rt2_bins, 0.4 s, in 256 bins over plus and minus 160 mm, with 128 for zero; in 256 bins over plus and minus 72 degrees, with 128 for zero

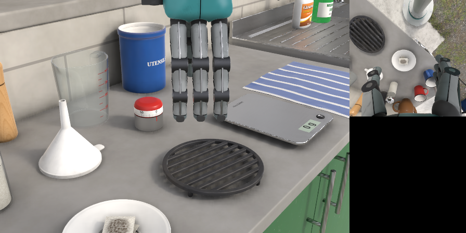R 350 -191 248, 0 0 -100, 4 100 0, 105, tips 0 -61 122, 19 59 124, 0 59 124, -19 59 124. Camera 402 214 404, -7 -90 -43, -100 8 -1

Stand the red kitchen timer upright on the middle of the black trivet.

0 135 65 116 127 125 103 26 128 127 128 128 127 128 128 127 128 128 127 128
